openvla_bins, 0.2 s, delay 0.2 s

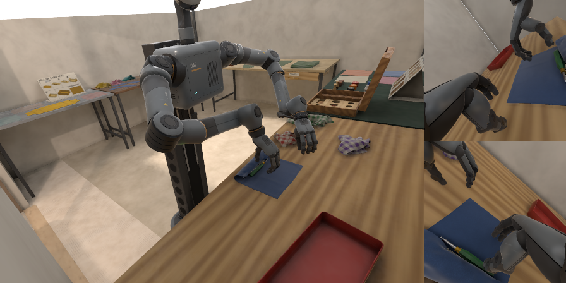R 218 88 878, -8 79 61, 77 44 -47, 50, tips 17 13 124, 27 80 125, 6 80 125, -16 81 121. L 405 33 949, 9 98 18, 4 -18 98, 51, tips 17 -13 124, 27 -81 125, 6 -81 125, -16 -81 121. Base. Camera 1379, -11 -88 -47

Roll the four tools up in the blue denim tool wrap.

129 132 117 124 129 123 135 128 128 128 128 128 128 128 128 128 128 128 128 122 130 124 135 107 119 136 128 128 128 128 128 128 128 128 128 128 128 128 128 128 128
